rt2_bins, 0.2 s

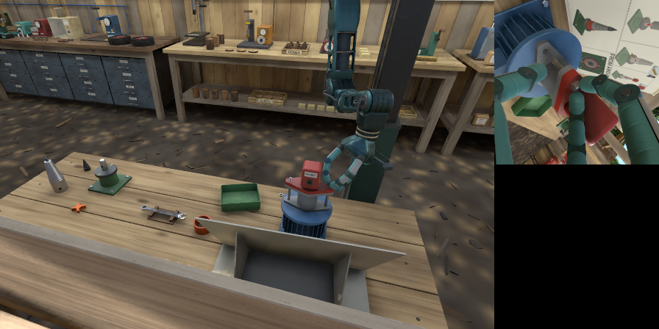R 19 412 208, 44 54 -72, 46 55 70, 31, tips 0 -46 152, 11 7 153, -11 6 152. Base. Camera 50 1076 692, 27 -78 -56, -95 -32 -1

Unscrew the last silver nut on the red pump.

0 127 129 133 127 127 87 194 128 128 128 131 130 128 128 128 128 128 128 128
